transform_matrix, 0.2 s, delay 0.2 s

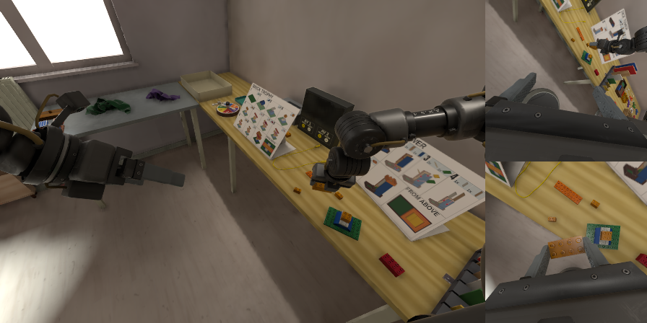R 505 -362 204, 40 -18 -90, -43 -90 0, 62. L 384 99 449, 30 -60 -74, -51 -76 41, 110. Base. Camera 135 -14 698, 73 -13 -67, -18 -98 0
right matrix: 0.813 -0.425 0.398 0.505 -0.384 -0.905 -0.184 -0.362 0.438 -0.003 -0.899 0.204; gripper: 0.062
left matrix: 0.805 -0.511 0.300 0.384 -0.256 -0.757 -0.601 0.099 0.534 0.407 -0.741 0.449; gripper: 0.110
base: 0.000 0.000 0.000

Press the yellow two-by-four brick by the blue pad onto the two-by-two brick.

right matrix: 0.683 -0.566 0.462 0.471 -0.468 -0.825 -0.318 -0.423 0.561 0.001 -0.828 0.199; gripper: 0.052
left matrix: 0.804 -0.512 0.301 0.382 -0.257 -0.757 -0.601 0.098 0.536 0.406 -0.740 0.450
